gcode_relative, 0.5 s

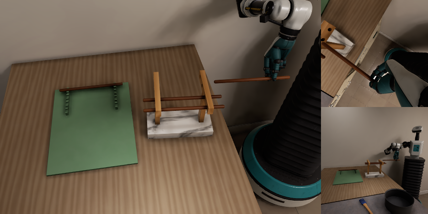R 391 -285 220, 74 33 -58, -45 -40 -80, 6, tips 16 39 125, 22 61 126, 3 59 125, -10 40 66, -21 39 59. Base. Camera 1218 -305 924, -57 -29 -77, -46 89 1

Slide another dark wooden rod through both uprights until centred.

G91 G1 X8.7 Y-11.9 Z-14.8 A1.8 B0.5 C-2.1 S0.0
